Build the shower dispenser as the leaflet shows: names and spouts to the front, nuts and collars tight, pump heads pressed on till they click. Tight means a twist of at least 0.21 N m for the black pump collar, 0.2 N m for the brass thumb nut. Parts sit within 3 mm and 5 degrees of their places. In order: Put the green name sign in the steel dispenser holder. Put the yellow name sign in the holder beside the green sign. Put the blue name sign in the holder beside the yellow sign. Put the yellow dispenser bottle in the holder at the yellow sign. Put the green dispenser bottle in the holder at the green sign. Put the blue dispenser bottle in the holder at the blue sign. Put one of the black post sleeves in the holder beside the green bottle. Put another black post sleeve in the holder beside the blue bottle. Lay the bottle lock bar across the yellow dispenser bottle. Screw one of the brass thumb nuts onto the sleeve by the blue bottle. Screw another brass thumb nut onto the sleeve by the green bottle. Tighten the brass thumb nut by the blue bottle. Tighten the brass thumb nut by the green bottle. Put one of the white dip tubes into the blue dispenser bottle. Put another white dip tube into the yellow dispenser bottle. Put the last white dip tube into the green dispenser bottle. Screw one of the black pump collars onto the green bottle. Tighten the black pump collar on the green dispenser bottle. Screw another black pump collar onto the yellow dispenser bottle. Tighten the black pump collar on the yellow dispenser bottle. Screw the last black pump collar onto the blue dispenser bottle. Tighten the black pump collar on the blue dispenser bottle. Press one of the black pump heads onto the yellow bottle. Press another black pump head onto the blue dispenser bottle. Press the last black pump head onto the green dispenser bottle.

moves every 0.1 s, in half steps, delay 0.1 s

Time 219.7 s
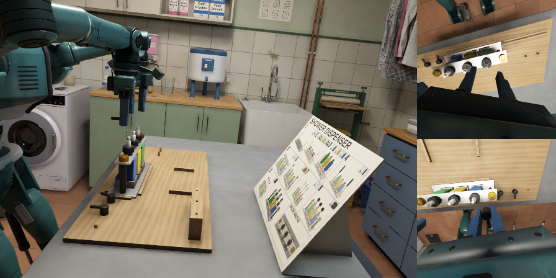C515 R451556470498600499514499401020e427497400 L451557512501600498545501589044e428503585

R505520594501516498500 L489526614
R504534565501510498500 L490528612e431526582
R503536534 L493528607e430526572
R500528512 L493524595e433522558
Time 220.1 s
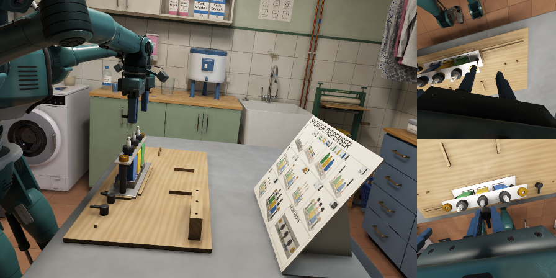C515 R452560491499600499502499400020e434496419 L449562538501600499545501589044e414509605

R502514501 L494518570
L497512545
R501500498500502500500 L500506521
hold
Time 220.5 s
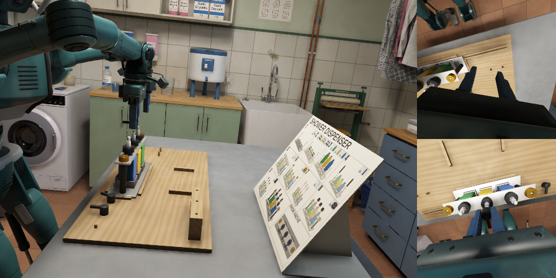C515 R452564493499600500502500400020e435498420 L448566554501600499545501589044e403514615

L500500500
hold
hold
R501504498
R501508498
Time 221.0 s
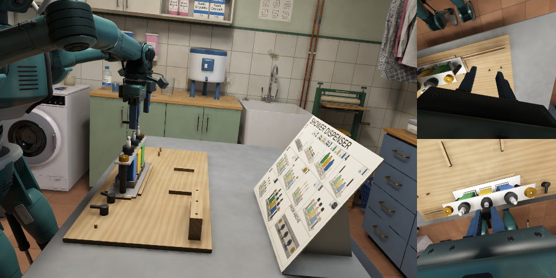C515 R452564493499600500501500400020e435498420 L448566554501600499545500590044e403514615

R501512498500502500500
R500514500
R500518500
R500518500
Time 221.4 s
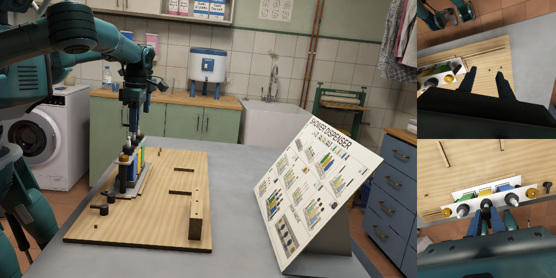C515 R452566493499600500500500400020e436499420 L448566554501600499545500590044e403514615

R498522499
R498522499
hold
R500510500
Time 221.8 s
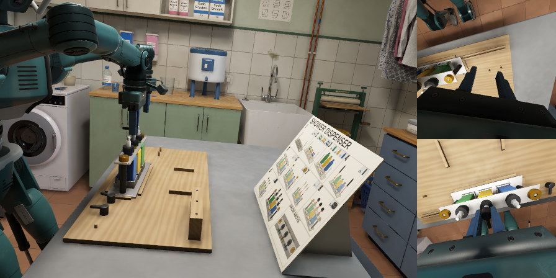C515 R452569493500600500500500400020e436500420 L448566554501600499545500590044e403514615

R498502499
R498498499
hold
R500498500
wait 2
R500498500500500500515
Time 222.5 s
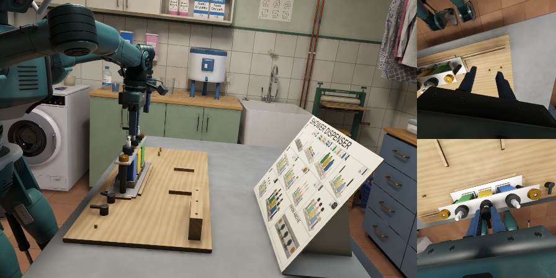C515 R452569492499600500500500400020e436500420 L448566554501600499545500590044e403514615

hold
hold
hold
hold
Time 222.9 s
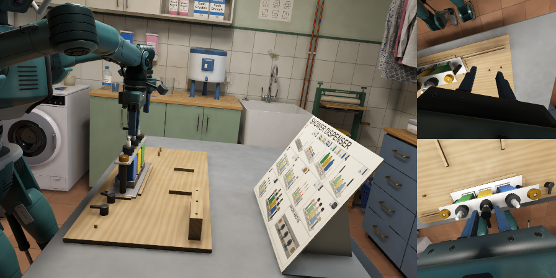C515 R452568492499600500500500400035e436500420 L448566554501600499545500590044e403514615

hold
R500498500
R500490500
R500476500
R500454493
R498436483
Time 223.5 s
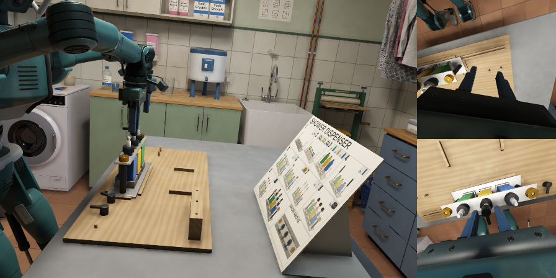C515 R452565492499600500500500400035e436499420 L448566554501600499545500590044e403514615

R496440456
R495456425
R495480397500498500500
R493504385e456508400
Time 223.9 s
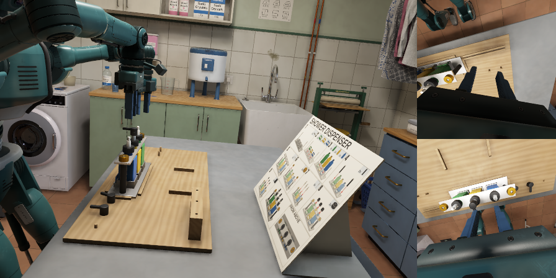C515 R451553480500600500501500400035e431494411 L448566554501600499545500590044e403514615

R491532388
R492554403
R493580413
R494596423497498501500
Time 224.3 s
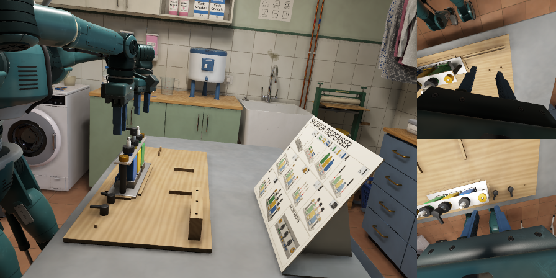C515 R450562457500600500501500400035e422499390 L448566554501600499545500590044e403514615

R494602427
R496602428e467548453
R495598432e468540460
R497586442
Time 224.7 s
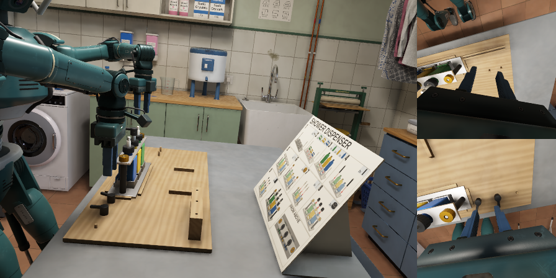C515 R449584441499600500502500400035e415511378 L448566554501600499545500590044e403514615

R497564461
R499538478
R501516491
R499504497
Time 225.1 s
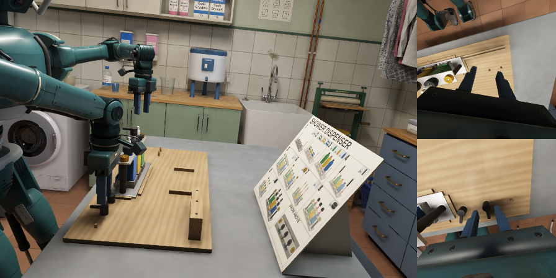C515 R449596434499600500502500400035e411517374 L448566554501600499545500590044e403514615

hold
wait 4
R502508501501500498500
R502518501
R500530500
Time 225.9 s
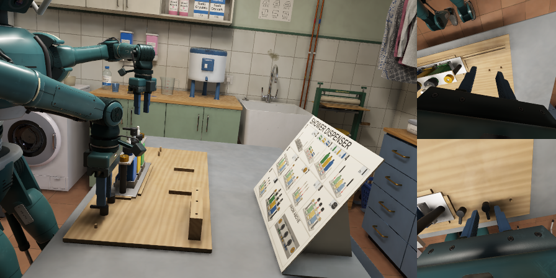C515 R449597434500600500502500400035e411518374 L448566554501600499545500590044e403514615

R500534500500502500500
R502528501
R502518501
R499510502
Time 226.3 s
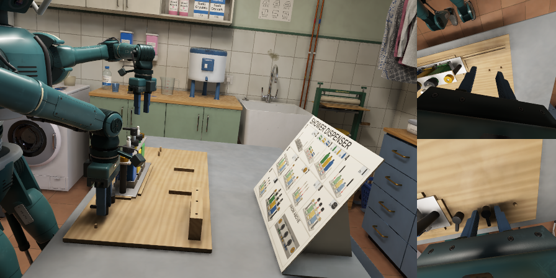C515 R449603434500600500501500400035e412520374 L448566554501600499545500590044e403514615

hold
R500500500
hold
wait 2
R500500500500500500465
